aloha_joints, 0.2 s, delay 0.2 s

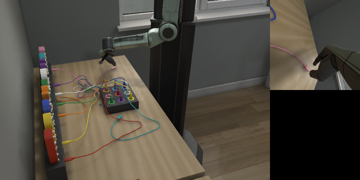R joints 84 -6 85 -52 -72 44, -49 -372 54, -47 27 -84, -56 -82 5, 10, tips 19 36 149, 21 76 150, 8 53 90, -13 48 80. Torso joints 827. Base. Camera 1432 187 840, -82 -22 -53, -26 97 -1
[1.460, -0.097, 1.477, -0.902, -1.249, 0.775, 0.09, 0.019, 0.036, 0.149, 0.021, 0.076, 0.150, 0.008, 0.053, 0.090, -0.013, 0.048, 0.080, 0.827, 0.000, 0.000, 0.000]

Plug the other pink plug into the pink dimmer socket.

[1.398, 0.009, 1.234, -1.030, -1.326, 0.844, 0.08, 0.020, 0.036, 0.149, 0.021, 0.077, 0.150, 0.008, 0.053, 0.090, -0.013, 0.048, 0.080, 0.826, 0.000, 0.000, 0.000]
